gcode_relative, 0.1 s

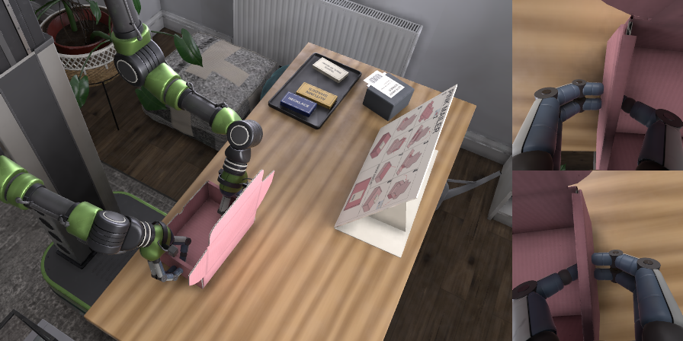R 473 -124 834, 50 -3 -87, -6 -100 0, 5, tips 0 -21 127, 12 0 128, -12 1 128. L 487 127 818, 11 0 -99, -5 -100 0, 4, tips 0 21 129, 12 0 127, -12 0 127. Base. Camera 850 -451 1900, -28 53 -80, 86 51 3

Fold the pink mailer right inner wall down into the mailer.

T1 G91 G1 X-0.5 Y0.2 Z-0.2 A0.2 B0.7 C0.0 S0.1
T2 G91 G1 X-0.3 Y-0.7 Z0.4 A0.0 B0.0 C0.0 S0.0
T2 M100 (thumb) 0.0 4.6 3.0
T2 M100 (index) 0.0 -2.3 2.0
T2 M100 (middle) 0.0 -2.6 1.7
